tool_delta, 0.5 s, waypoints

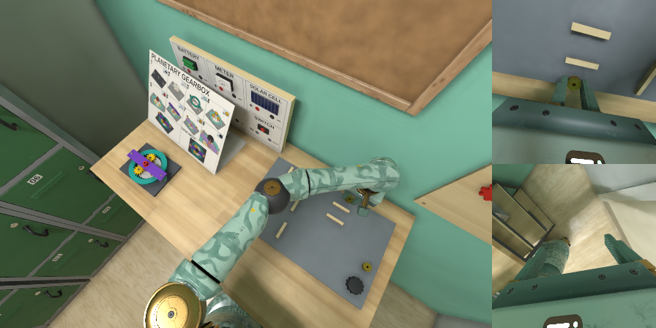R 497 590 -454, 0 100 0, 46 0 -89, 110. L 326 739 229, -1 100 0, -81 0 58, 25. Camera 776, -4 89 45, 100 4 0

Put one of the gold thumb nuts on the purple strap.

R500500500500500500500 L526555449500500475482
